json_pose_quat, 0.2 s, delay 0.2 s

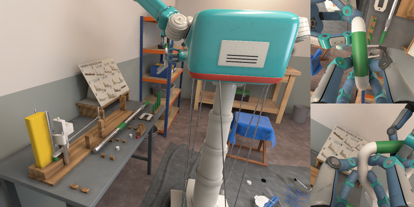R 311 326 442, 12 99 -1, 95 -11 -30, 21, tips 0 -16 122, 19 0 122, 0 18 122, -17 0 122. L 365 337 481, 0 -3 -100, -68 73 -3, 0, tips 0 7 120, 6 0 119, 0 -6 120, -6 0 119. Base. Camera -920 295 584, 93 7 -37, 9 -99 4
{"right": {"position": [0.311, 0.326, 0.442], "rotation": [0.542, -0.595, -0.387, -0.449], "gripper": 0.021, "thumb": [0.000, -0.016, 0.122], "index": [0.019, 0.000, 0.122], "middle": [0.000, 0.018, 0.122], "ring": [-0.017, 0.000, 0.122]}, "left": {"position": [0.365, 0.337, 0.481], "rotation": [0.005, 0.368, -0.930, 0.017], "gripper": 0.000, "thumb": [0.000, 0.007, 0.120], "index": [0.006, 0.000, 0.119], "middle": [0.000, -0.006, 0.120], "ring": [-0.006, 0.000, 0.119]}, "base": [0.000, 0.000, 0.000]}

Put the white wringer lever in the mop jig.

{"right": {"rotation": [0.542, -0.596, -0.386, -0.450], "gripper": 0.006, "thumb": [0.000, 0.004, 0.110], "index": [-0.011, 0.000, 0.103], "middle": [0.000, -0.011, 0.103], "ring": [0.011, 0.000, 0.104]}, "left": {"gripper": 0.049, "thumb": [0.000, 0.030, 0.123], "index": [0.030, 0.000, 0.123], "middle": [0.000, -0.032, 0.123], "ring": [-0.029, 0.000, 0.123]}}
